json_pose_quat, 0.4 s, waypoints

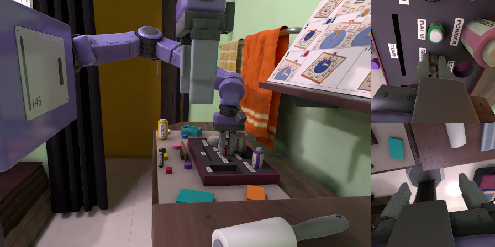R 390 -167 297, 0 0 -100, 0 -100 0, 94. L 577 215 57, 0 0 -100, 99 -11 0, 19. Base. Camera 331 -499 333, 14 96 -25, 99 -14 4
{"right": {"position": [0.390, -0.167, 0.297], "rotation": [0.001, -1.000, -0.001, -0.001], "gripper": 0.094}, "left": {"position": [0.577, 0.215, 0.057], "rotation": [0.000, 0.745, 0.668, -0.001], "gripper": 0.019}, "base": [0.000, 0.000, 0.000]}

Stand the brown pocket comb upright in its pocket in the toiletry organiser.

{"left": {"position": [0.576, 0.215, 0.066], "gripper": 0.034}}
